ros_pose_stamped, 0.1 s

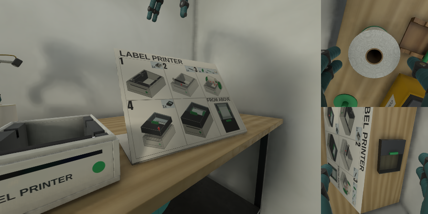R 603 34 385, 22 23 -95, 65 69 32, 126, tips 0 -75 146, 12 74 147, -12 74 147. L 524 572 125, 6 -3 -100, -48 -88 0, 101, tips 0 60 146, 12 -59 147, -12 -59 147. Base. Head 6 7. Camera 184 9 146, 99 10 -12, 10 -100 0
right_pose: {position: {x: 0.6035, y: 0.0338, z: 0.3852}, orientation: {x: 0.365, y: 0.917, z: 0.149, w: 0.063}}
right_gripper: {position: 0.1261}
right_thumb: {thumb_x: 0.0000, thumb_y: -0.0749, thumb_z: 0.1456}
right_index: {index_x: 0.0115, index_y: 0.0736, index_z: 0.1467}
right_middle: {middle_x: -0.0115, middle_y: 0.0736, middle_z: 0.1467}
left_pose: {position: {x: 0.5241, y: 0.5715, z: 0.1245}, orientation: {x: 0.968, y: -0.247, z: 0.034, w: 0.008}}
left_gripper: {position: 0.1014}
left_thumb: {thumb_x: 0.0000, thumb_y: 0.0598, thumb_z: 0.1458}
left_index: {index_x: 0.0115, index_y: -0.0587, index_z: 0.1471}
left_middle: {middle_x: -0.0115, middle_y: -0.0587, middle_z: 0.1471}
base: {forward: 0.0000, left: 0.0000, turn_left: 0.000}
head: {pan: 0.099, tilt: 0.121}

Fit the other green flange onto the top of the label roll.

left_pose: {position: {x: 0.5180, y: 0.5764, z: 0.1366}, orientation: {x: 0.968, y: -0.247, z: 0.034, w: 0.008}}
left_gripper: {position: 0.0907}
left_thumb: {thumb_x: 0.0000, thumb_y: 0.0498, thumb_z: 0.1458}
left_index: {index_x: 0.0115, index_y: -0.0517, index_z: 0.1471}
left_middle: {middle_x: -0.0115, middle_y: -0.0517, middle_z: 0.1471}
base: {forward: -0.0002, left: 0.0001, turn_left: 0.000}
head: {pan: 0.096, tilt: 0.121}
